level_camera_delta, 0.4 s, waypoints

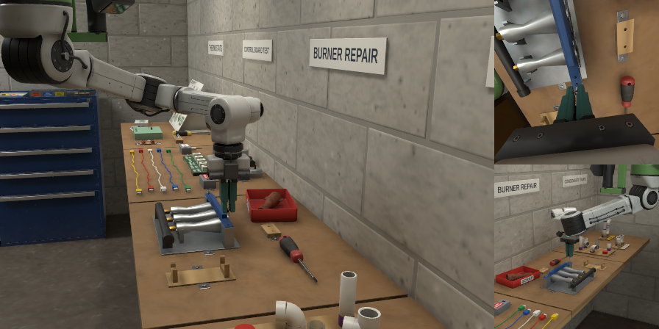R -43 376 1136, -1 100 0, 98 1 22, 8. Base. Camera 481, 0 23 97, 100 -1 0

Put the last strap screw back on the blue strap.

R500516500500499500492
